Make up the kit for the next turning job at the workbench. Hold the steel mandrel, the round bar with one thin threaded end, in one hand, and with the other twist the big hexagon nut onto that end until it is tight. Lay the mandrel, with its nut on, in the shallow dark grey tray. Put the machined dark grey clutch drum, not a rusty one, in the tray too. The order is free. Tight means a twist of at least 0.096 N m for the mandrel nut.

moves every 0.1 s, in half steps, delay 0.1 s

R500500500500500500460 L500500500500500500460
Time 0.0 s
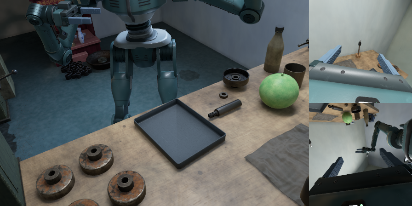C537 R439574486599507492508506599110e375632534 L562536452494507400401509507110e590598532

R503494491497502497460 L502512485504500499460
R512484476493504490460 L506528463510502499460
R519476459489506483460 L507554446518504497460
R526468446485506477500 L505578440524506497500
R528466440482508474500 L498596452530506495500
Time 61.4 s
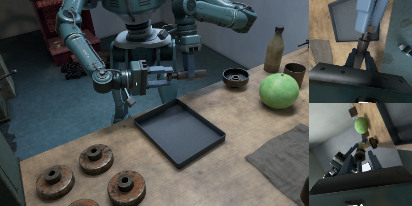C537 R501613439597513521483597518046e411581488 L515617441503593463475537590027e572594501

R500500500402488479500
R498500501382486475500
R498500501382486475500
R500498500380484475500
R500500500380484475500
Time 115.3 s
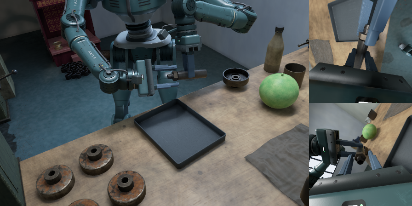C537 R506613440597512521510557419045e414585489 L515617442503593463476537590027e572594500

R498500501386486475500
R498500501388486475500e501506502
R498500501389486477500
R500498500387486477500
R501500502386486475500
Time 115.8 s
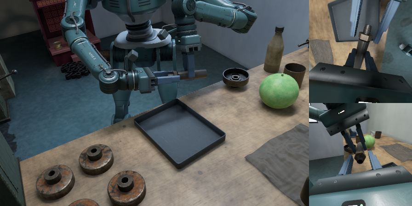C537 R506613439597512522525458413045e414587489 L515617442503593463476537590027e572594500

R500500500386486475500
R500500500395488477460
R501498502433492486460
R499500502474498495460
R498498501496500499467
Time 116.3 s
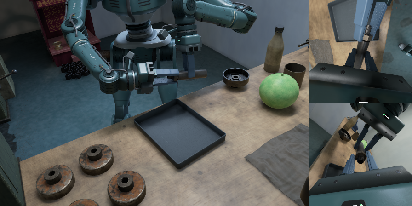C537 R506613440597512522519409464029e414589490 L515617442503593463476537590027e572594500

R500500500
R500500500
hold
hold
R500500500548506509500
R500500500597512519500
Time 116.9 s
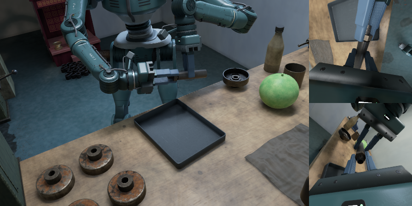C537 R506613440597512522519408465027e414589490 L515617442503593463476536590027e572594500

R500498500618516525500 L498494501
R500498500620516525500
R500498500622516524500e501484496
R502498499619516523500 L498496501499498502500
R501498498609516524500
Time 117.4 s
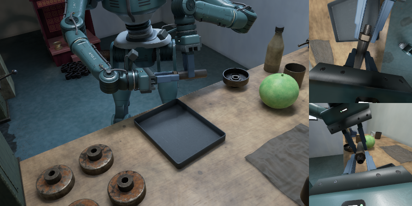C537 R506614440597512522524484404027e414587489 L515617442504593463477536590027e571594500

R502498499600514520500 L499496502
R502498499584514517500
R501498498569512513500
R501498498547510509500
R503500497526506505500
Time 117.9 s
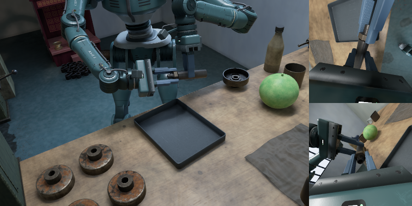C537 R506613440597513522508567426027e415584489 L515617441503593463476536590027e572594500

R500500500498500499500 L501496502498500501500
hold
L499496502500500500500
hold
hold
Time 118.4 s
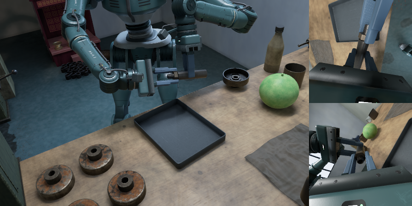C537 R506613440597513522508569428027e415584489 L515617441503593463476537590027e572594500

R501498502502500501500
R501498502507500502500
R500498500
hold
hold
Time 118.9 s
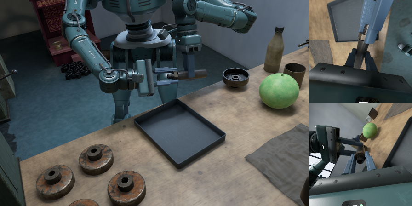C537 R506613440596513523507570429027e415584489 L515617442502593464476535590027e572594500

R500500500502502499500
hold
hold
R500498500502500501500
R500498500504500501500
hold
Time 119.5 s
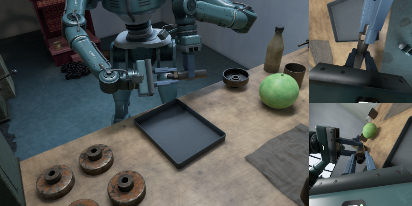C537 R506614440596513523507571430027e415584489 L515617442502593464476536590027e572594500

hold
hold
R500498500504502501500
R500498500506502500500
hold
hold
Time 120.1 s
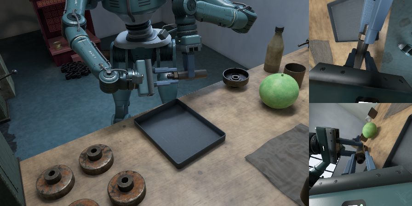C537 R506613440597513523506573432027e415584489 L515617442502593464476535590027e571594500

hold
R500500500504502501500
hold
R500498500504502501500
R500498500
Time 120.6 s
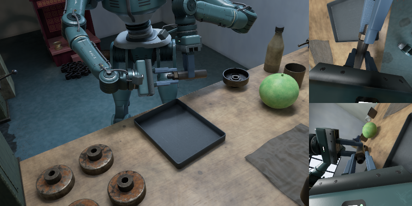C537 R506614440597513523506574433027e415584489 L515617442503593464476535590027e571594500

hold
hold
R500500500504500501500
hold
R500498500504502501500
hold
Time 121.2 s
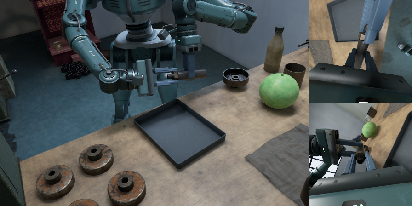C537 R506614440597513523505576435027e415584489 L515617442502593464476535590027e571594500

R500498500
R500500500502500499500
hold
hold
R500498500502502501500
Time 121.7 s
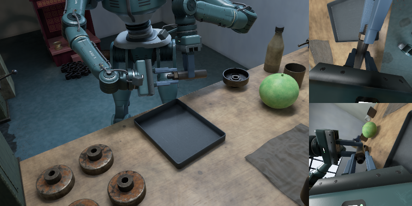C537 R506614440597513523505576436027e415584489 L515617442503593464476536590027e571594500

R500498500504502501500
hold
hold
hold
R500498500504500501500
R500498500506500500500
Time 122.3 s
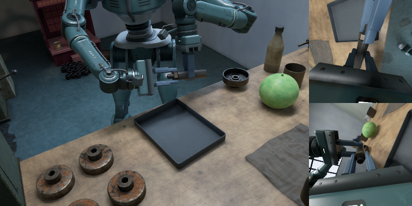C537 R506613440597513523505577437027e415584489 L515617442502593464476536590027e572594500

hold
hold
hold
R500500500504502501500
R500500500506502500500
hold
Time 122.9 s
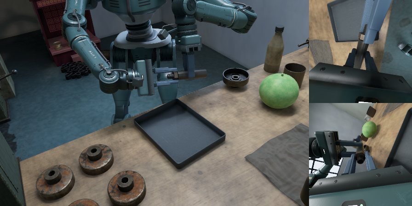C537 R506613440597513523504579439027e415584489 L515617442503593464476536590027e571594500

hold
L501494502498500501500
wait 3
R498498501500500500518
hold
hold
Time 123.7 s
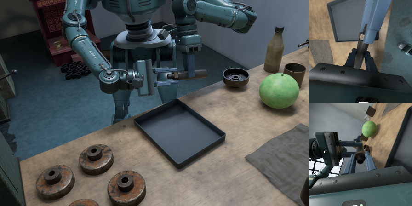C537 R506613440597513523504580440032e415584489 L515617442503593464476536590027e572594500

R501500502
hold
L498496501
R500500500475498495500
R500500500431492485500
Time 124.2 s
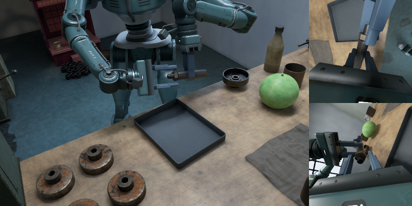C537 R506613440597512523504579439045e415584489 L515617442502593464476536590027e572594500

R498500501398488478500
R496500501384486476500
R496498499382486476500
R498500499384486476500
R498500501384486474500
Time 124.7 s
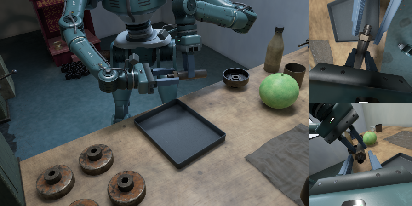C537 R505613440597514521523485404045e413587489 L515617442502593464476536590027e572594500

R498500501384486474500e492508502
R498498499382486476500
R500498500382486476500
R500500500384486476500
R500500500384486476500
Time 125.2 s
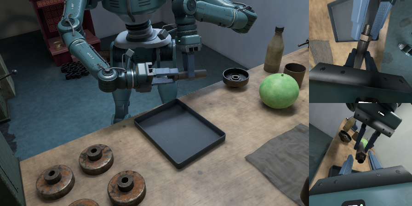C537 R505613440597513520520410462045e411589490 L515617442502593464476536590027e572594500

R498500501384486476500
R499500502384484474500
R500498500384484474500
R502498501384486476500
R501498502382486476500
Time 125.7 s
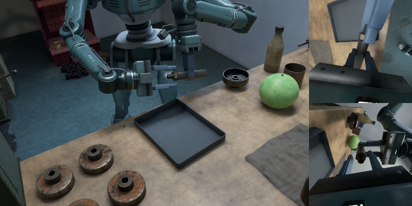C537 R505613440597512521494428569045e412593491 L515617442502593464476536590027e572594500

R498500501382486475500e502506501
R500500500384486474500
R500498500384486474500
R501498502384486476500
R499500502384486476500
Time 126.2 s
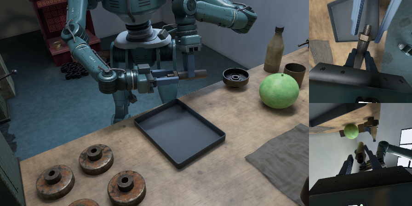C537 R505613440597511521477518596045e413595492 L515617442502593464476536590027e572594500

R501500502382484476500
R501500502382486476500
R501498502408488479500
R498500501455494488500
hold
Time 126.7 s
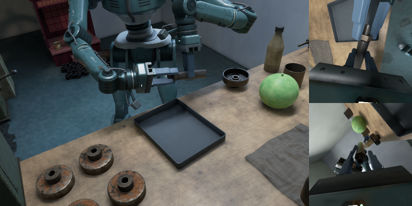C537 R505613440597511522481590539045e415597492 L515617442502593464476536590027e572594500

hold
R498500501500500500500
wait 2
R500498500500500500460
R501498502500500500460
R501498502500500500460
R500500500500500500464
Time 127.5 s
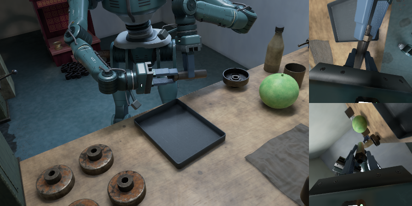C537 R505613440597511522481591537028e415597493 L515617442503593464476536590027e572594500

hold
hold
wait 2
R500500500507502504500
R500500500516502504500
R498500501518502505500
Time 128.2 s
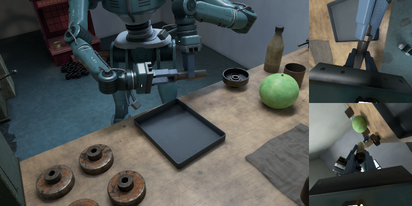C537 R505613440597511522480589541027e415597492 L515617442502593464476536590027e572594500

R498500501518502505500
R498500501516502504500
R500502500516502504500
R500502500514502504500
R498500501511502503500
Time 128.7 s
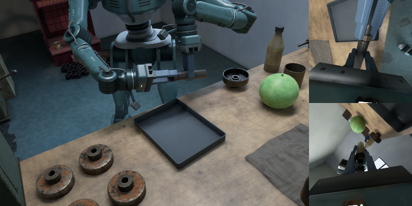C537 R505613440597511522478581554027e415597492 L515617442503593464476536590027e571594500

R498500501511502503500
R500500500511502503500
R500500500511502503500
R500500500511502503500
R498500501511502503500
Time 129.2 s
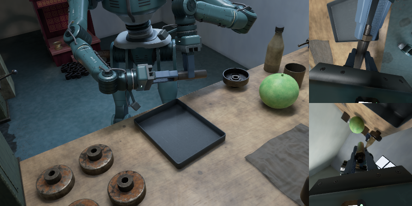C537 R505613440597511522478575562027e415597492 L515617442503593464476535590027e571594500

R498500501511502503500
R500500500511502503500
R500500500511500503500
R500500500500500500500 L501496502498500501500
hold
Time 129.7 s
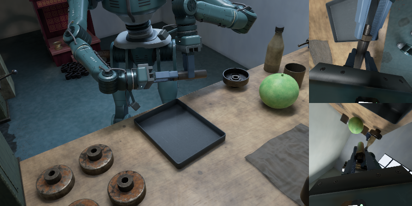C537 R505613440597511522477570567027e415597492 L515617442502594466476534591027e571594500

L499496502
R498498501
hold
hold
R500498500504500501500
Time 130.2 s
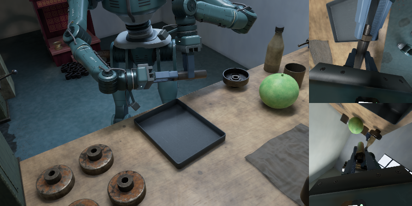C537 R505613440597511522477571567027e414597492 L515617442502594465476535591027e571594500

R500498500509502502500
hold
hold
hold
R500500500506500500522
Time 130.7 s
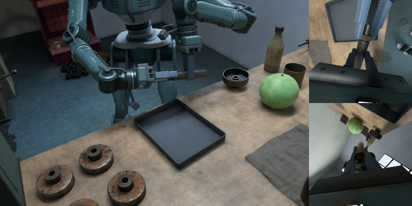C537 R505613440597511522477570568027e414597492 L515617442502594466476533591027e571594500

hold
hold
hold
hold
hold
R487498498
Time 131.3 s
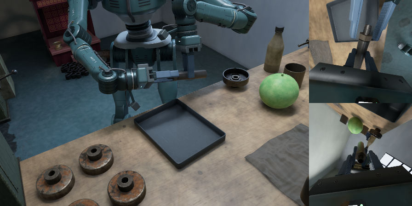C537 R505613440597511522477568570049e415597492 L515617442502593464476535591027e572595500

R462494492
R433492486500502500503
R412492484
R401494483 L496494493504502499500
R399494482 L492492481507506496500e487478479
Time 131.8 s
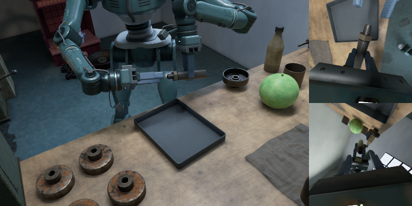C537 R490612437597511521477568570052e405597492 L515617442502594465476535591027e572594500

R399496484 L478498461513510494500e468472462
R400496486 L456508442519512492500
R413498488 L443528435521514492500
R435498490 L449552440519514492500
R463498496 L462574449517512493500
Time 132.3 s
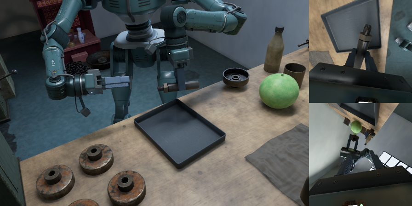C537 R464611432597511521477567570052e392595493 L504623427506598481489520597027e555590487

R485498498 L469586459515512494500
L477584471509508495500
L490574486
L499554498
L501532502
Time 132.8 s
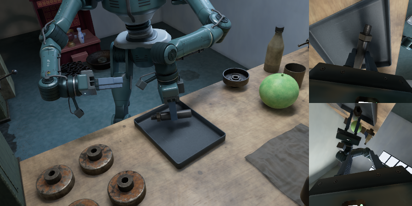C537 R462611432597511521477568570052e392595493 L500644421508599488495513599027e544595485

L499518502
L499512502
L501508502
hold
hold
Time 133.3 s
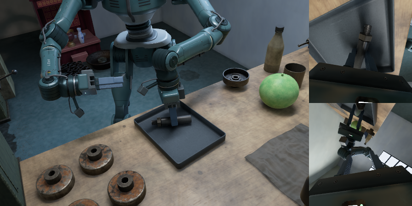C537 R462611432597511521477568570052e392595493 L499647421507599487495513599027e545597485

hold
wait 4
L501506502501502498519
hold
L501504502501500496500
hold
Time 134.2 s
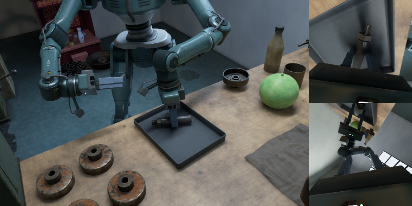C537 R462611432597511521477568570052e392595493 L499648421507599488495513599042e545597485

R500500500
L502494499
L500472500502500499500
L500448506504500499494
L508432521502494501500
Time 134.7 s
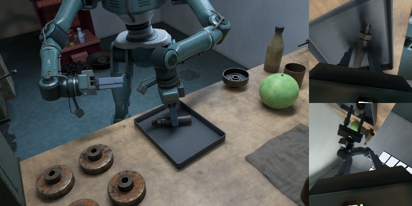C537 R462611432597511521477568570052e392595493 L499644421509599488495512599046e544596485

L522432539502486506500
L537454562498478509500e568508532
L548482578495472512500e587526554
L555498586494468514500
L555500588492466515500
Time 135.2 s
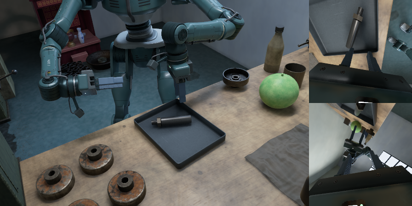C537 R462611432597511521477568570052e392595493 L508632435503599487477513596040e558595490

L555500586492468515500
L554500584494468514500
L554500582494466514500
L554498576494466514500
L553498568494468516500
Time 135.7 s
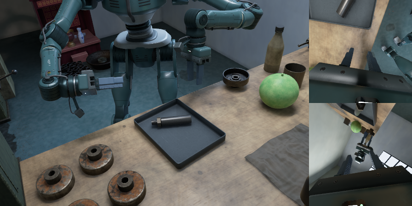C537 R462611432597511521477568570052e392595493 L524631459495597478445515582040e585594517

L552498557492468517500
L550498550492468515500
L549498544494468514500
L546498536494466514500
L546496530492466515500
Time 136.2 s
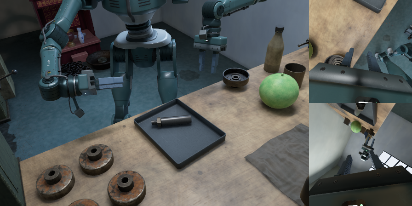C537 R462611432597511521477568570052e392595493 L536631471489595470424511564040e597578536

L547496524492468515500
L547496519492468515500
L546496514492468515500
L543496510491470513500
L533496507493476511500
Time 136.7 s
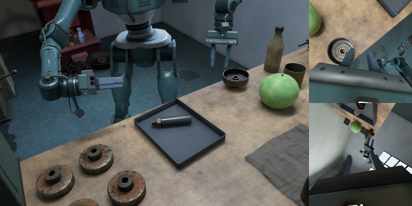C537 R462611432597511521477568570052e392595493 L549630477487590459406502535040e597548555

L523498506496484507500
L511500503
L504500501500498500500
hold
hold
L499518496498498501488
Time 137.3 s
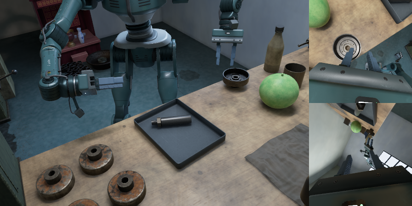C537 R462611432597511521477568570052e392595493 L552630478487589456404500528040e595545558

L498536492
L497542490
L498538492498500501500
L498532494
L498526494
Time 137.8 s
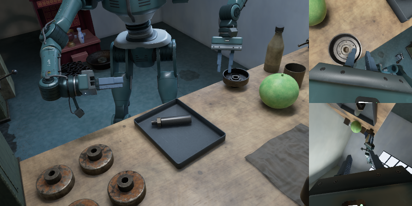C537 R462611432597511521477568570052e392595493 L551637476487588455404500527028e597551554

L499514496
hold
hold
L500500500500500500472
hold
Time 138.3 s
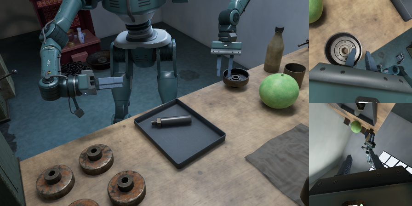C537 R462611432597511521477568570052e392595493 L551641475487588455404500527027e598554552

hold
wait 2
L500500500
hold
hold
L500470500
